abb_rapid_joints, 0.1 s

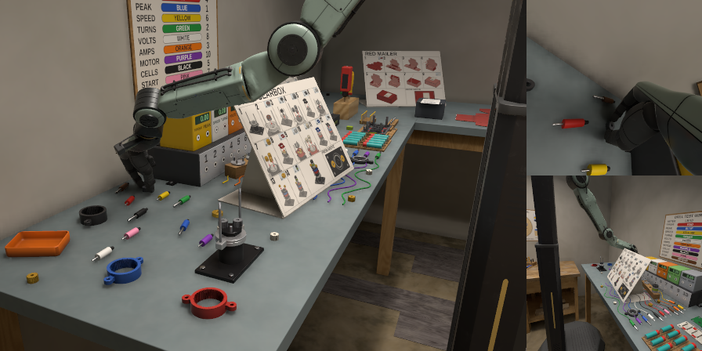R joints -12 29 44 -40 -53 46, 717 28 20, -9 -26 -96, 94 -35 1, 9, tips 19 37 148, 20 77 150, 8 52 90, -13 49 80. Torso joints 819. Base. Camera -4 919 443, 37 -86 -34, -92 -40 1
MoveAbsJ [-11.9,29.3,44.1,-39.6,-53.2,46.0], vmax, fine, tool0;
g_MoveTo 8.8;
Set_thumb [19.3,37.0,148.4];
Set_index [20.5,77.4,150.2];
Set_middle [7.8,52.4,89.7];
Set_ring [-13.4,48.6,79.8];
Set_torso [819.4];
Set_base [0.0,0.0,0.0];

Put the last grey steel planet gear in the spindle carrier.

MoveAbsJ [-11.9,29.3,43.8,-39.6,-53.1,46.0], vmax, fine, tool0;
g_MoveTo 2.9;
Set_thumb [19.3,39.8,148.5];
Set_index [21.5,71.9,150.3];
Set_middle [7.9,52.5,89.0];
Set_ring [-13.4,48.6,79.7];
Set_base [-0.1,0.0,0.0];
